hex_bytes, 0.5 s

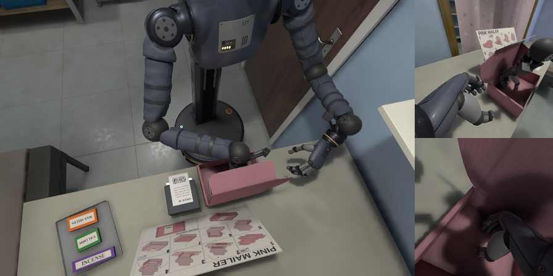R 158 895 187, -6 97 24, 25 25 -94, 40, tips 15 20 124, 21 74 125, 4 74 125, -13 75 122, -27 77 109. L 344 772 241, -62 78 7, 22 9 97, 52, tips 15 -14 124, 21 -80 126, 4 -81 125, -13 -81 121, -28 -83 109. Base. Camera 1739, 3 92 39, 100 -4 0

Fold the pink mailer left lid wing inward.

7FF8388E38008008009378008008008008008008008117FC8008008008008008007086BA704AB9A90588752800800800800800800800800800800800800800800800800800800
